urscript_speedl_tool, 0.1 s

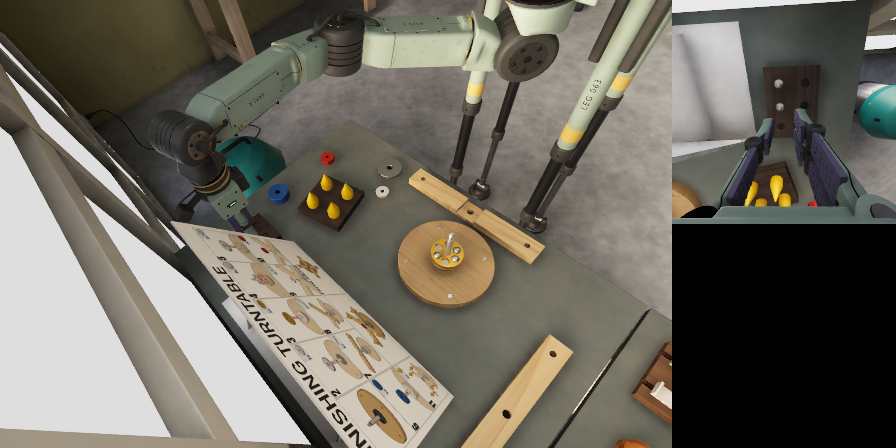R -268 582 382, 1 100 1, -63 0 77, 25. Base. Camera 661, -12 84 53, 99 14 0

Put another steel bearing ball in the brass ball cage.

speedl(in_tool([0.018, -0.012, 0.003, 0.00, 0.00, 0.00]), a=5)
rq_move(202)
set_base([0.000, 0.000, 0.00])
